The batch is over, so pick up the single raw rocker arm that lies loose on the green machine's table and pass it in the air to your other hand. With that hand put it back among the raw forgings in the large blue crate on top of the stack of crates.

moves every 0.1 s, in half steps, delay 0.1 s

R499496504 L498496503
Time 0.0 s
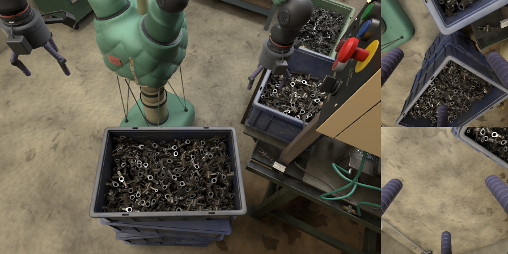C560 R409618364500600500589500454102e392542448 L562643375500600500589500454102e518535435

L495500504500496500500
L491504503500490500500
R499498502 L483514503500480500500
L474524502500468500500
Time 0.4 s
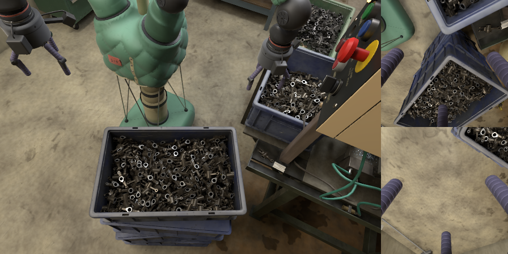C560 R409618364500600500589500454102e392542448 L561644375500600500591500458102e518535435

L468534497500458500500
L467542492500452500500
L471546485498450499500
L480548479500448500500
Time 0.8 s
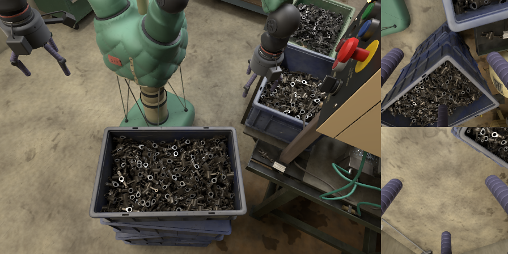C560 R409619363500600500589500454102e392542448 L556651374500600500598500482102e519536433

L490544472500448500500
L499542466500448500496
L505538460498448499500
L512536457498448499491
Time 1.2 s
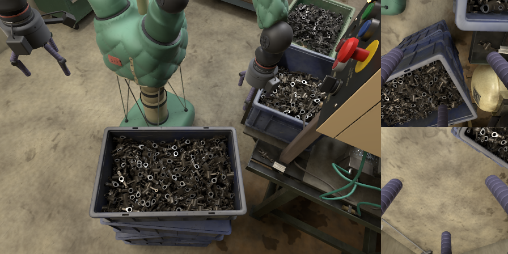C560 R409619363500600500589500454102e392542448 L555658368500600501599500511102e523540426

L518532456498448499500
L522530457500448500488
L525528456498448499500
L526526458498448499495
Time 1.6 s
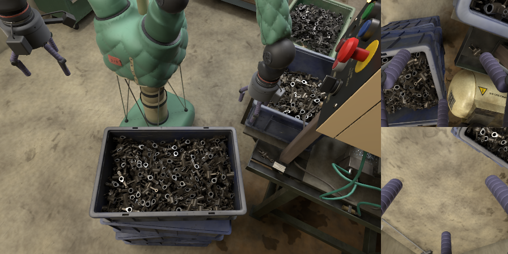C560 R409619363500600500589500454102e392542448 L559664360500600501592500539089e527545419

L526528458498450499500
L527530460499450502495
L525534464499448502500
L525538466498448499495
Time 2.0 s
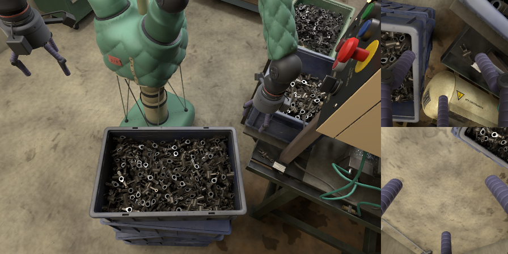C560 R409619363500600500589500454102e392542448 L563669353499600500577500564080e531551412

L524540468498448499500
L522542471498448499495
L522544474500448500500
L520548477500448500496
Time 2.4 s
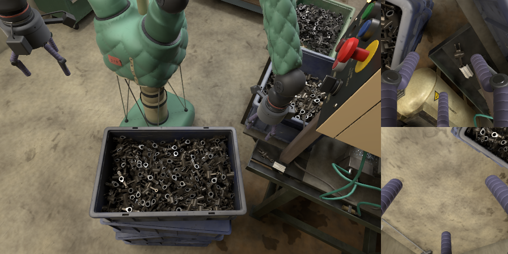C560 R409619363500600500589500454102e391542448 L567676348500600500555500584070e535558406

L520550482500448500500
L518552484498448499497
L518552488498450499500
L517554490498450499500
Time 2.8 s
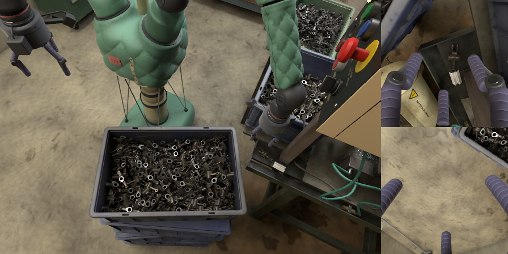C560 R409619363500600500589500454102e391542448 L570685345500600500528500596064e538565401

L514554493498448499500
L513556495498448499500
L512552496500450500500
L511548498500454500500
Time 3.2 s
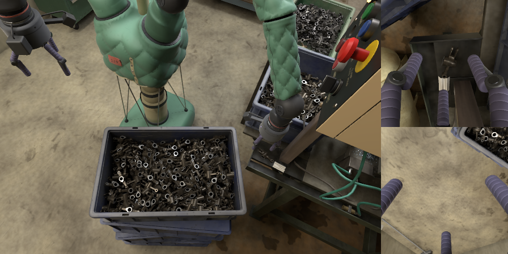C560 R409619363500600500589500454102e391542448 L573695343500600500500500600064e541572397

L507540500500462500500
L506528502498472499500
L503516502498484499500
hold
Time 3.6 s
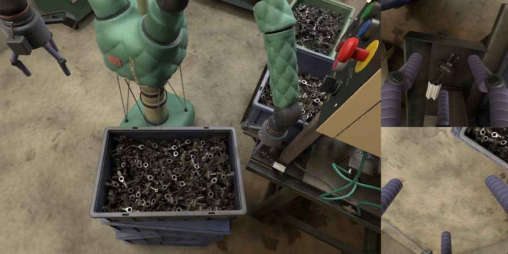C560 R409619363500600500589500454102e391542448 L574701343500600500482500598064e543577396

L501500503
hold
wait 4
L498494503
L499492504
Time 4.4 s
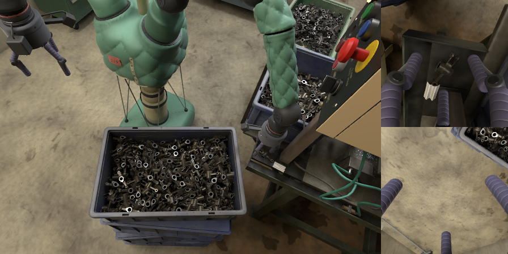C560 R409619363500600500589500454102e391542448 L574701343500600500481500598064e543577396

hold
hold
hold
L510504500
L522514496
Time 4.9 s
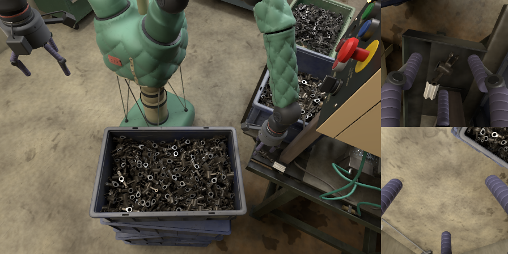C560 R409619363500600500589500454102e391542448 L574701343500600500481500598064e543577396

L537532491
L544548492
L536552493
L521550497
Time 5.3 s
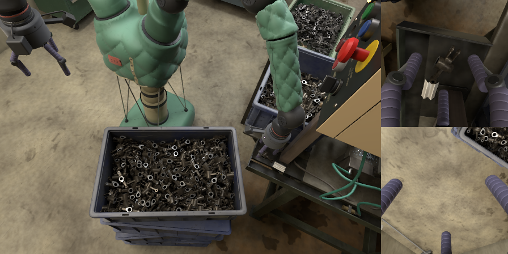C560 R409619363500600500589500454102e391542448 L580707342500600500481500598064e546585393

L507534500
L501522503
L499510502
hold
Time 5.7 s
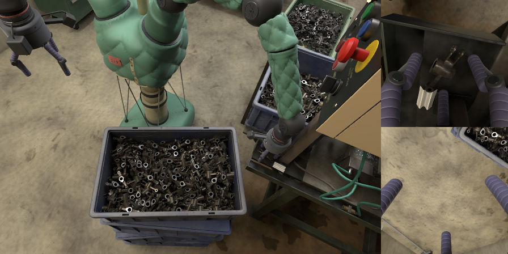C560 R409619363500600500589500454102e391542448 L582713341500600500481500598064e547589392

hold
L499498502500500500460
L499496502500500500460
L499496502500500500460
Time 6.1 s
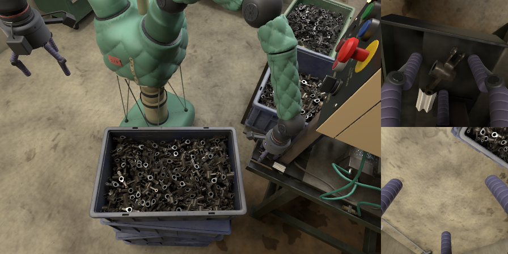C560 R409619363500600500589500454102e391542448 L582714341500600500481500598064e547589392

hold
L501496503500500500460
L499496504500500500466
hold
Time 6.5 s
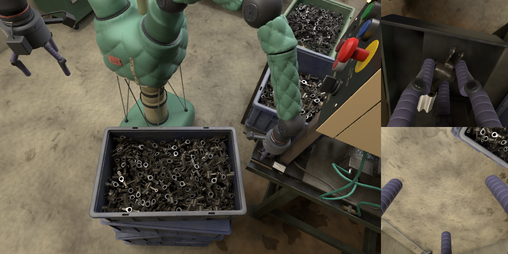C560 R409619363500600500589500454102e391542448 L582714341500600500481500598029e547589392

hold
L499496502
hold
hold
hold
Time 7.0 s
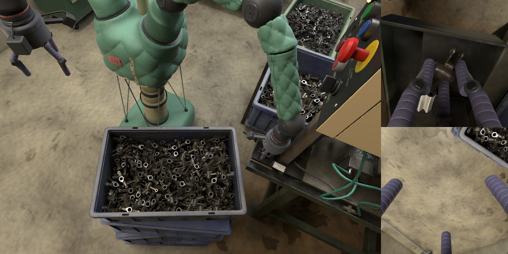C560 R409619363500600500589500454102e391542448 L582714341500600500481500598029e547589392

hold
R502500504499500497500 L493480503
R506504502502500494500 L487462505
R516512498505500486500 L473430508
R525518495509500480500 L462404510
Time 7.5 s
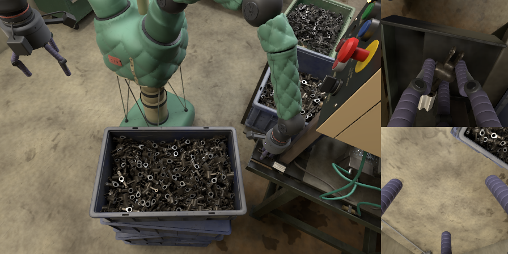C560 R410619363502600501589499454102e391543448 L581711342500600500481500598029e546585393

R534528492512500472500 L451390512495502507500
R543534490515502467500 L442388514490504515500
R547538488516502462500 L435398514483508525500
R549540488517502461500 L431406513477510533500
